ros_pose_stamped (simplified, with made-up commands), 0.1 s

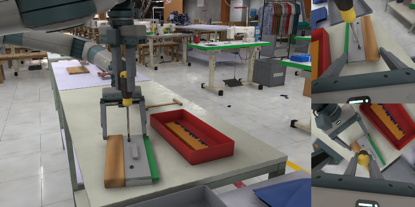R 547 -235 197, 0 0 -100, 61 -79 0, 31. L 545 -199 36, -15 -75 -64, -98 20 0, 111. Base. Camera 384 -969 389, 31 90 -31, 94 -33 -2
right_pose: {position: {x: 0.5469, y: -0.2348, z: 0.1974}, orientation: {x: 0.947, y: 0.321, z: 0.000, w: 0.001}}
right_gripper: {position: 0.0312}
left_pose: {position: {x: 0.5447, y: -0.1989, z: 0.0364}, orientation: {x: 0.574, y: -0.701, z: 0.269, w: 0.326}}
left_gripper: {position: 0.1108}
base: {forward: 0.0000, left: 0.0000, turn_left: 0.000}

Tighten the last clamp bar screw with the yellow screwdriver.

right_pose: {position: {x: 0.5471, y: -0.2344, z: 0.1959}, orientation: {x: 0.947, y: 0.322, z: 0.001, w: 0.000}}
right_gripper: {position: 0.0000}
left_pose: {position: {x: 0.5449, y: -0.1987, z: 0.0365}, orientation: {x: 0.576, y: -0.700, z: 0.269, w: 0.326}}
left_gripper: {position: 0.1068}
